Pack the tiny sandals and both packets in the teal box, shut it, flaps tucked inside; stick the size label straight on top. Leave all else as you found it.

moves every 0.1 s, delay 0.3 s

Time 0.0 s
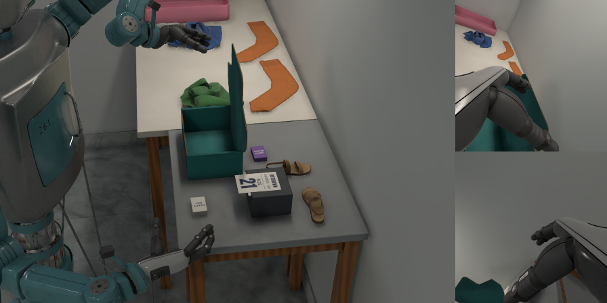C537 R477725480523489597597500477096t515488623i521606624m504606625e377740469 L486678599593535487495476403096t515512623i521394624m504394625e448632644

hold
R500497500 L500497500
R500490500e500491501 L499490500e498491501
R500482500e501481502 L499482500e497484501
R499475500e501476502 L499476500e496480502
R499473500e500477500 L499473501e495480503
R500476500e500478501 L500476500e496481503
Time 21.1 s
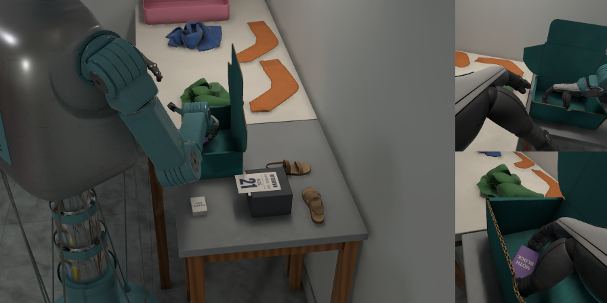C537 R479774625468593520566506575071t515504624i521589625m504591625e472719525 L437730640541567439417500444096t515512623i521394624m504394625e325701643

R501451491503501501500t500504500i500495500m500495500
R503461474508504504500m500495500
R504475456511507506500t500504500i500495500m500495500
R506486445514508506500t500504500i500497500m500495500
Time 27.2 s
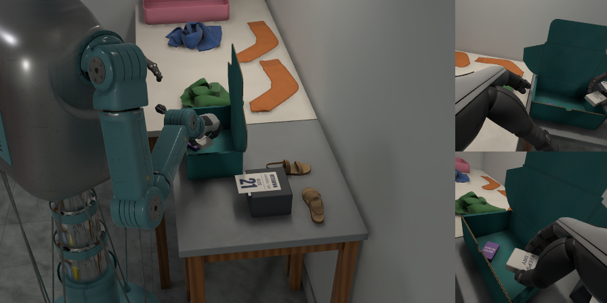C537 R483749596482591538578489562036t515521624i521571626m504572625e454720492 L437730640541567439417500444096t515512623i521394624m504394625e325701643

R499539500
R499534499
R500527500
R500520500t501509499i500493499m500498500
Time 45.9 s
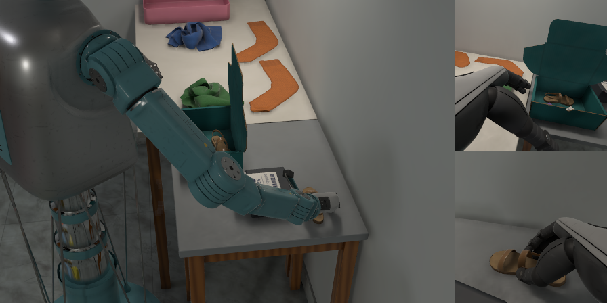C537 R562774553488571570599504513027t515526624i521567625m504569625e495697485 L437730640541567439417500444096t515512623i521394624m504394625e325701643

Rt501512497
hold
R500498499 Lt500498501i500502501m500503500
R501487493t500512497i499492498m501495498 Lt500492501i500508501m500508500
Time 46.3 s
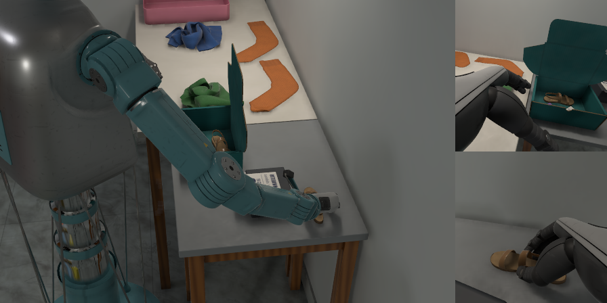C537 R562774553488571570599504513023t516528624i521565625m504567625e495697485 L437730640541567439417500444096t515512623i521394624m504394625e325701643

R501474485 Lt500489501i500511501m500512500
R494465476502501499500 Lt500488500i500513500m500512500
R485462472504503498500 Lt500488500i500511500m500512500
R475464476505503497500 Lt500488500i500512500m500512500
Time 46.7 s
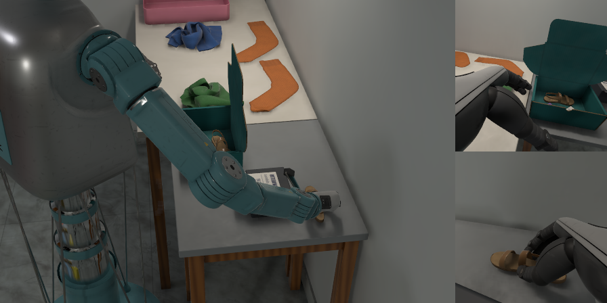C537 R562769550488571570599504513021t515529624i521564625m504566625e496693480 L437730640541567438417500444088t515505624i521402626m504401625e325701643

R467469482505502496500 Lt500486500i500512500m500512500
R460474488504501497500 Lt500487500i500512500m500512500
R454477493502500498500 Lt500496500i500502500m500501500
R449480500501499498500 Lt500502500i500501500m500501500
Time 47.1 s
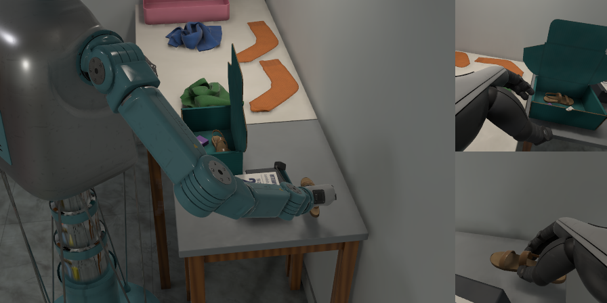C537 R553754540494567574600499509021t515529624i520564625m505565624e486684462 L437730640541567438417500444059t515490624i521417625m504416625e325701643

R447484507500498499500 Lt500498500i500503500m500504500
R448488514499497500500 Lm500505500
R449492519498496501500e492490492 Lm500505500
R451495524497496502500e502493498 Lt500494499i500505499
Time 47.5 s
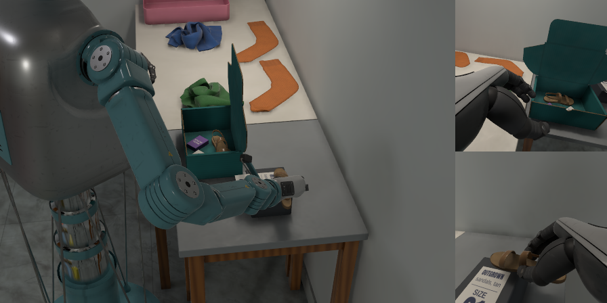C537 R532745540495566575599496510021t515529624i520564625m505565624e472680452 L437730640541567438417500444050t515486624i521422626m504421625e325701643

R453496529496496502500 Lt499500500i500501500m500501500
R457497534495496502500 Lt500499500i500499500
R459499538495496503500i500491497m499496499 Li500498500
R463500541495496503500 Li500499500
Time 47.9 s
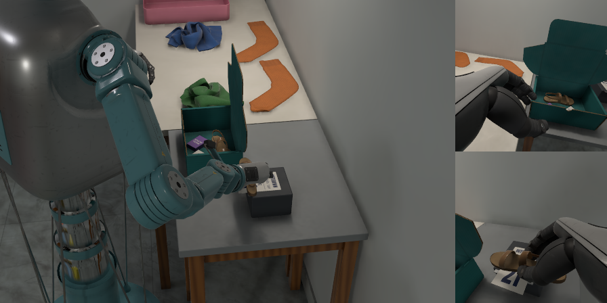C537 R511743550490570571599498515021t515529624i520564625m505565624e471678450 L437730640541567439417500444039t515480624i521428625m504426625e325701643

R466500543495496503500
R471500546495497503500e505544536
R474501550495497504500e502547545
R478501552495497504500e499547552
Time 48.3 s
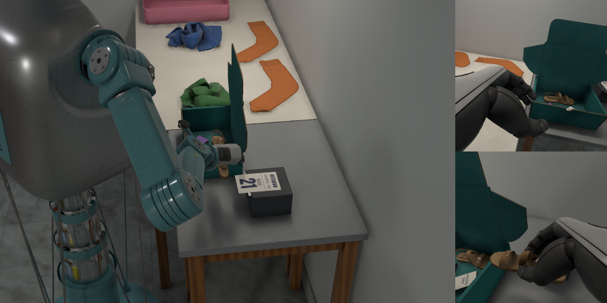C537 R494743566485575565598503520021t515529624i520564625m504565625e476690459 L437730640541567439417500444040t515481624i521426625m504426625e325701643

R482501553495498503500e496542558
R486501554495498503500e496535562
R490500555496499503500e497527565
R493504553496499503500
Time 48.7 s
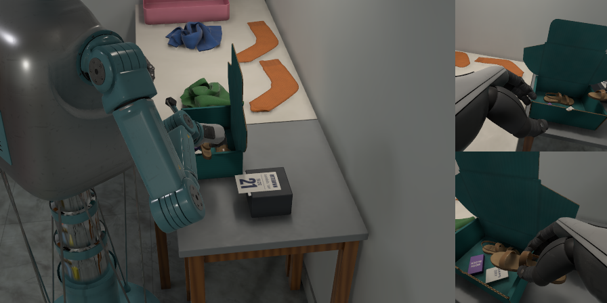C537 R484744588479578558597510522021t515529624i521564625m504565624e475710481 L437730640541567439417500444040t515481624i521425625m504426625e325701643

R495510550496499503500
R496523535
R498536516
R500541503500501500500e493502499
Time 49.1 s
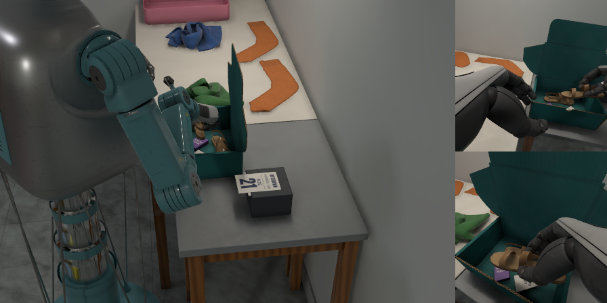C537 R481745608475581553596514523021t515529624i521564625m504565625e474718501 L437730640541567439417500444040t515481624i521425625m504426625e325701643

R501539498
R501532497
R500525496t500511497i500493498
R500515496t500505499i500497499m500499500
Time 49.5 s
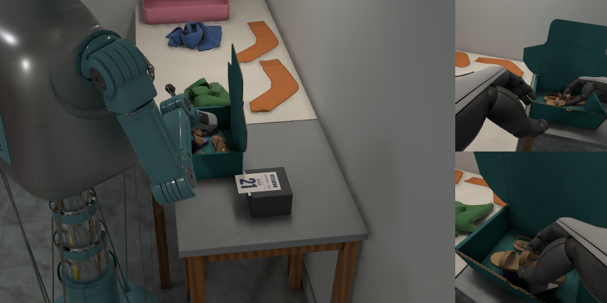C537 R480762615474582552596516523021t515529624i521564625m504565625e470720511 L437730640541567439417500444040t515481624i521425625m504426625e325701643

R500507497t500499500i500501500m500501500
hold
Rt501498500i500502500m500502500
Rt501499500i500502500m500503500
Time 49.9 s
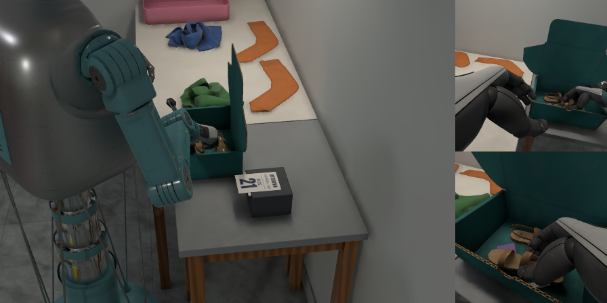C537 R480769614474581552596516523022t514528624i521565625m504565625e468721510 L437730640541567439417500444040t515481624i521425625m504426625e325701643

Rt500497500i500504500m500505500
Rt500494500i500507500m500508500
Rt500494500i500507500m500508500
Ri500504500m500504500
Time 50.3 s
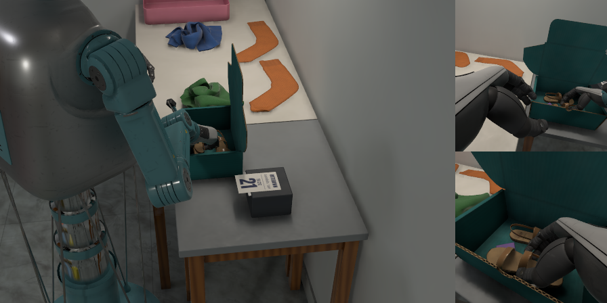C537 R480769614474581552596516523027t515525624i521567625m504567624e468721509 L437730640541567439417500444040t515481624i521425625m504426625e325701643

Rt501497500
Rt501496501i500502501m500501501
L504494507
Rt500499500i501500500m500500501 L510486517
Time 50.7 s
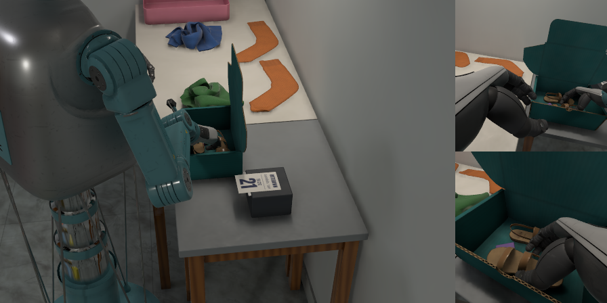C537 R480769614474581552596516523040t515520624i521574625m504575625e468721510 L437730640541567438417500444040t515481624i521425625m504426625e325701643

R500490501t500504500i500498500 L516479527
R500477501t500509499i500495499m501498499 L521473533
R501463500t500501500i500499500m500499500e510497500 L523470535
R501453500i500501500e513496502 L523469535500500499500
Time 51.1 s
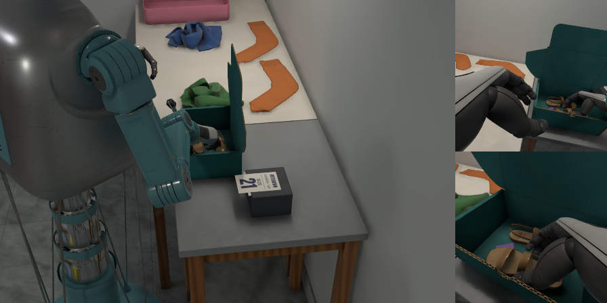C537 R480767614474581552596516523042t515518625i521574625m504575626e468721509 L441725646541567438417500444040t515481624i521425625m504426625e330700647

R500447502501497500500e516495505 L523469534
R501446504502493500500 L524469534
R502447508503488501500 L524469534
R502447512505484501500 L524469534500500500500
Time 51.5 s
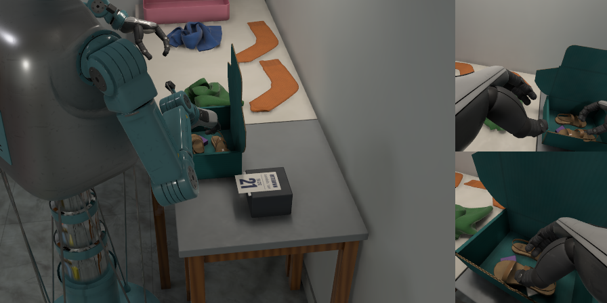C537 R480749614474581553596515524039t515520624i521574625m504574626e473719510 L450712661542567438417500444040t515481624i521425625m504426625e343698656

R503447514507483501500 L522472532
R503448515508483501500e530482512 L520475528
R503448515509484501500e529481513 L516480522
R503448516509486501500e525481515 L512486515
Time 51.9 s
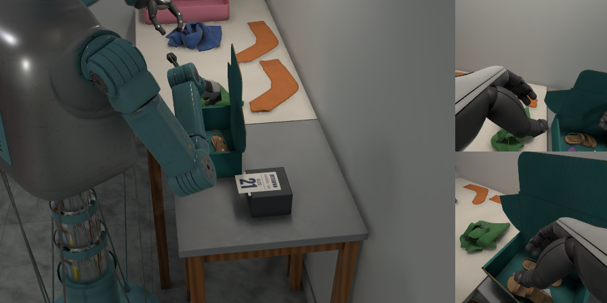C537 R480729618464578551590514541040t515520624i521574625m504574626e480716514 L459700674541567438417500445040t515481624i521425625m504426625e354694662

R503448517509487501500e522482519 L506492509
R504448518508487501500
R504449518507488501500
R504449518506489500500
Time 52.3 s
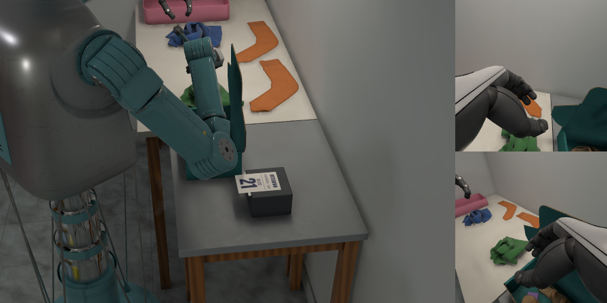C537 R481706624452571551578509561040t515520624i521574625m504574626e492708520 L465693683541567438417500445040t515481624i521425625m504426625e366688666

R504452516504490499500 L500500500
R504456514502491498500
R503465512501493498500
R503475509500495499500
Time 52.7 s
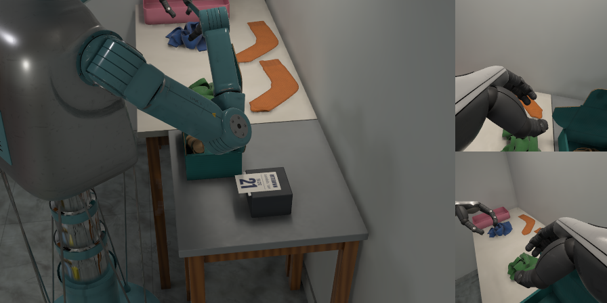C537 R482684632443566549566502575040t515520624i521574625m504574626e500699531 L466692683541567438417500444040t515481624i521425625m504426625e366687667

R501485505
hold
R500499500501500500500
hold
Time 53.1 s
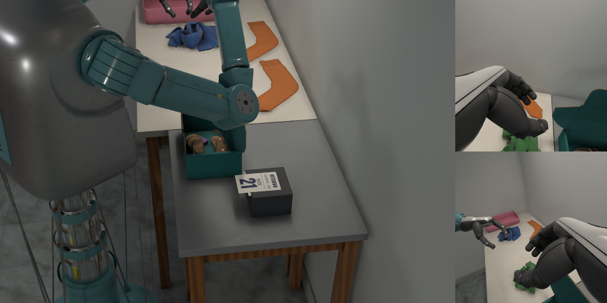C537 R483671636440567543559501581040t515520624i521574625m504574626e505689541 L466693683541567438417500444040t515481624i521425625m504426625e366687667

hold
B500504496
B499512486
B497523472
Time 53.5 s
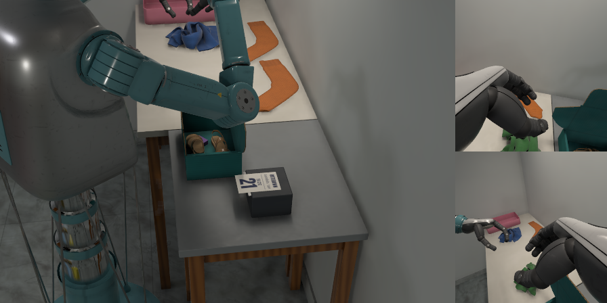C537 R483670636440567544559500581040t515520624i521574625m504574626e505688542 L466692683541567438417500444040t515481624i521425625m504426625e366687667

B497534460
R498500501 B497543450
B496551441
B496557433
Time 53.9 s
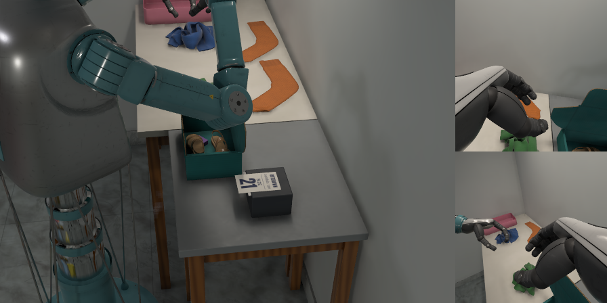C537 R483670635443567549565500576040t515520624i521574625m504574626e497688539 L469692683536567435413500451040t515481624i521425625m504426625e368687675

B496560428
B497562426
B497563426
B497561429
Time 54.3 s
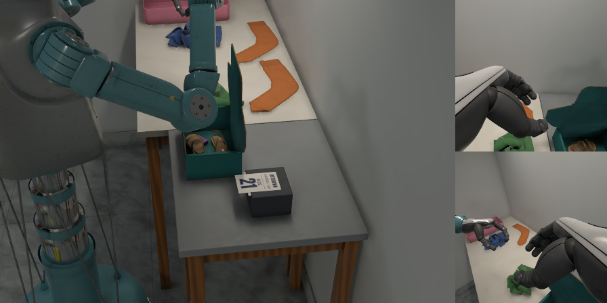C537 R480670634454567559579500562040t515520624i521574625m504574626e475688537 L476692683523567429405500469040t515481624i521425625m504426625e376687695

B497557433
B497551440
B497543448
L501500499 B497534458
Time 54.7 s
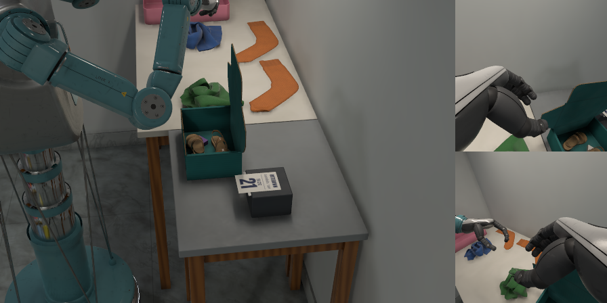C537 R477670633468567567590500543040t515520624i521574625m504574626e451688539 L484692683507567426400500491040t515481624i521425625m504426625e389687716

B497525470
B498514483
hold
hold
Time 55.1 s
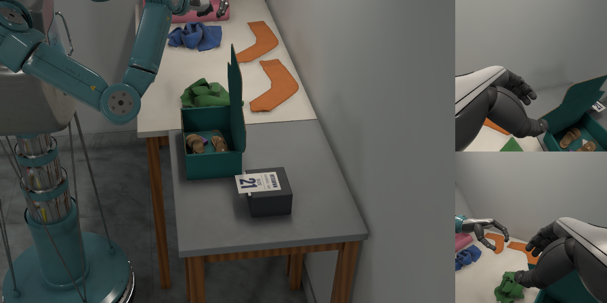C537 R475670633477567571595500531040t515520624i521574625m504574626e437688543 L489693681497567426400500504040t515481624i521425625m504426625e399687726

hold
hold
hold
hold
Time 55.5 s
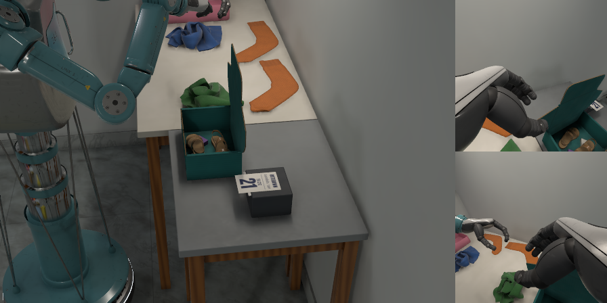C537 R475670632478567571596500530040t515520624i521574625m504574626e436688543 L489692680496567426400500505040t515481624i521425625m504426625e400687727

hold
hold
R500502500 L500502500
R500508500e501508501 L500508500e501509499
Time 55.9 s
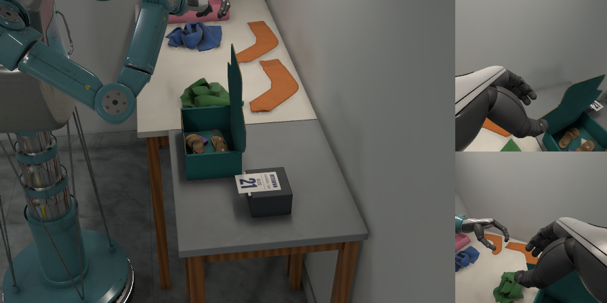C537 R475670632478567571596500530040t515520624i521574625m504574626e436688543 L489692680496567426400500505040t515481624i521425625m504426625e400687727

R501514500e502515501 L500514500e502517499
R501519500e503521502 L501520500e502523499
R501522500e502524501 L501523500e501525499
R500528500e500527500 L500528500e500527499
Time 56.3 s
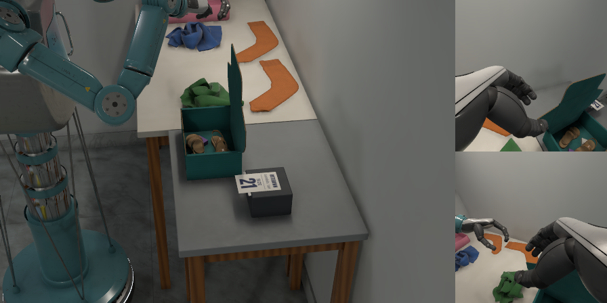C537 R475672632478567571596500530040t515520624i521574625m504574626e435689543 L489695680496567426400500505040t515481624i521425625m504426625e400689726

R500525500e501525500 L500525500e500525500
R500522500e503523500 L500522500e501523501
R500521500e504522500 L500521500e502523502
R500522500500500501500e504523500 L500522500500500501500e502524502
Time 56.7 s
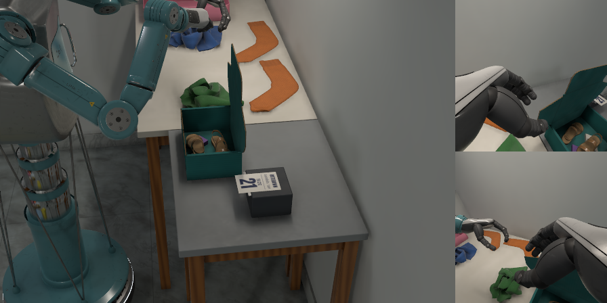C537 R475683632478567571596500530040t515520624i521574625m504574626e436700543 L489706680496567426400500505040t515481624i521425625m504426625e400699726

R500522500e504523501 L500522500e502524502
R501520500e505523501 L501520501e502523502
R500520500e505523501 L500520501e502524502
R500522501e504524500 L500522500e501525502
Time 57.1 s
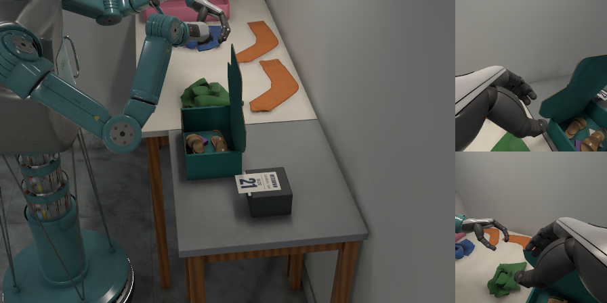C537 R475692632477567571596501530040t515520624i521574625m504574626e437710543 L489715680496567426400499505040t515481624i521425625m504426625e400710727

R500521500e505523501 L500522499e501524502
R500521500e504523500 L500521500e501523503
R500520500e505523500 L500520500e501523503
R500521500e505523501 L500520500e502523503
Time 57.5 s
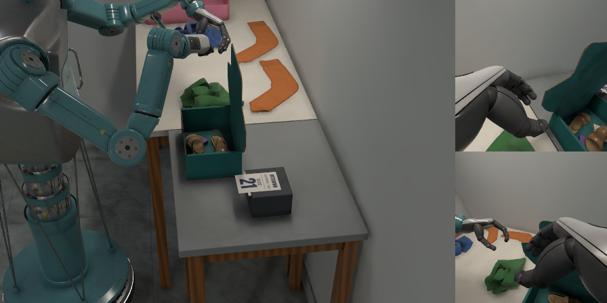C537 R475701632477566571596501530040t515520624i521574625m504574626e439720544 L489724680496567426400499505040t515481624i521425625m504426625e401720727

R500521500e505523501 L500521500e502523503
R499520500e505523501 L500520500e501523503
R499518500e506522501 L500518500e501523503
R499514500500500499500e509519501 L499514500e503521504
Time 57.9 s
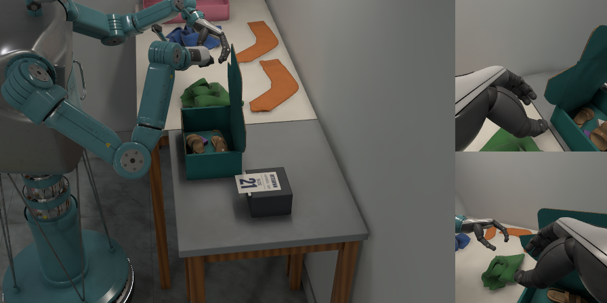C537 R475710632478566571596501529040t515520624i521574625m504574626e441730544 L489733680496567426400499505040t515481624i521425625m504426625e402730729

R499509500e508513501 L499509500500500499500e502515504
Re504506501
hold
hold
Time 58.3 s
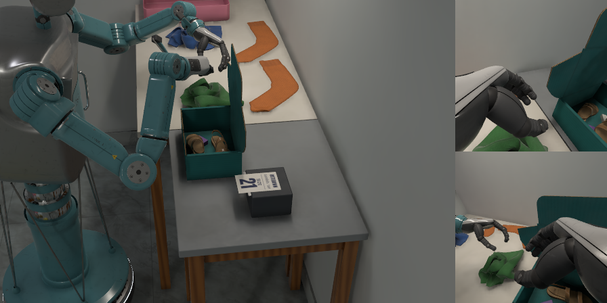C537 R475717632478567571596500529040t515520624i521574625m504574626e444739544 L489740680496567426400499505040t515481624i521425625m504426625e403739730

L500501500
hold
R501499499t500503500i500497500m500497500 L502500500
R507490496499500499500t500505500i500495500m500494500 L511496500496500500500
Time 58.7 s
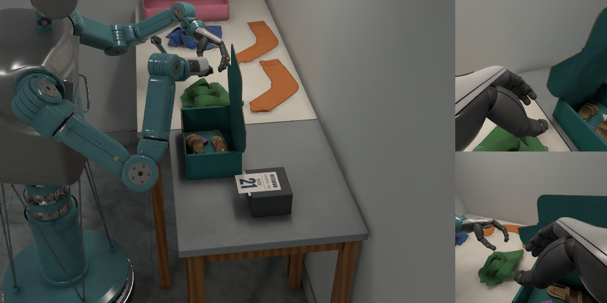C537 R475717632478567571596500529040t515520624i521574625m504574626e445741544 L489740680497567426400500505040t515481624i521425625m504426625e403741731

R515479492497500497500t500505500i500495500 L521493498492499499500
R523471489496500497500t500505500i500495500m500494500 L532491496489498499500
R527465488495500497500t500504500i500495500 L539490493486496499500
R530463488495500498500t500502500i500498500m500499500 L541491487484494499500
